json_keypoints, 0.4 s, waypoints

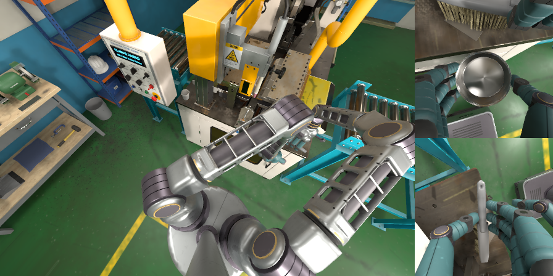R 783 -308 73, -6 -7 -100, -94 35 3, 16, tips 0 -27 232, 37 16 235, 0 17 234, -37 25 234. L 667 -198 -25, 44 -21 -87, -22 -97 11, 137, tips 0 85 231, 37 -77 234, 0 -81 234, -37 -67 234. Camera 36 26 1124, 41 22 -89, 47 -88 0
{"right": {"points": [789.6, -300.1, 193.1, 799.8, -314.2, 73.0, 766.0, -301.6, 74.0], "thumb": [0.0, -27.0, 231.5], "index": [36.8, 16.5, 234.7], "middle": [0.0, 17.3, 234.4], "ring": [-36.8, 25.4, 233.7]}, "left": {"points": [614.2, -173.0, 79.3, 649.8, -273.8, -16.4, 684.9, -121.6, -34.4], "thumb": [0.0, 84.9, 231.2], "index": [36.8, -76.9, 234.3], "middle": [0.0, -80.5, 234.2], "ring": [-36.8, -67.2, 234.3]}}

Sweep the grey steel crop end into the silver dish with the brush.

{"right": {"points": [787.5, -302.2, 192.0, 789.6, -313.8, 72.1, 768.9, -308.8, 73.1], "thumb": [0.0, -7.8, 224.4], "index": [36.9, 5.5, 230.2], "middle": [0.0, 6.2, 230.4], "ring": [-36.9, 15.4, 230.6]}, "left": {"points": [614.0, -172.7, 80.2, 651.4, -266.2, -16.3, 683.1, -128.7, -32.7], "thumb": [0.0, 60.2, 231.3], "index": [36.9, -63.6, 234.3], "middle": [0.0, -66.7, 234.3], "ring": [-36.9, -54.5, 233.4]}}
